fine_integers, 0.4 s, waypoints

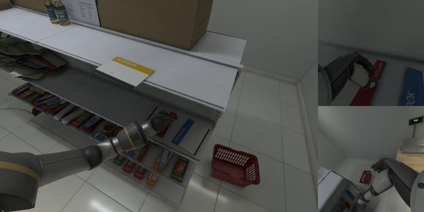R 388 -62 1536, 34 80 -49, 81 -51 -28, 81, tips 13 -10 103, 18 89 104, 3 90 105, -11 90 102, -24 88 86. L 610 521 992, 57 8 -82, 2 -100 -8, 26, tips 12 -20 104, 18 -58 105, 3 -59 105, -11 -59 102, -23 -61 92. Camera 340 -22 1691, 25 67 -70, 95 -30 5
38778,-6204,153600,-20427,-9200,-9669,8060,1252,-1035,10329,1775,8898,10428,330,8962,10528,-1055,8989,10218,-2368,8784,8577,60958,52142,99231,-29221,42,-9116,2602,1244,-1980,10426,1761,-5829,10529,348,-5856,10531,-1072,-5911,10204,-2318,-6120,9166

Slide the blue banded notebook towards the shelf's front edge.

38810,-6245,153581,-20425,-9197,-9666,8060,1252,-1034,10330,1776,8898,10428,330,8961,10529,-1056,8989,10218,-2368,8783,8577,69113,42251,100500,-29119,1371,-9694,2600,1258,-1978,10427,1759,-5843,10533,348,-5852,10534,-1052,-5853,10270,-2323,-6104,9166
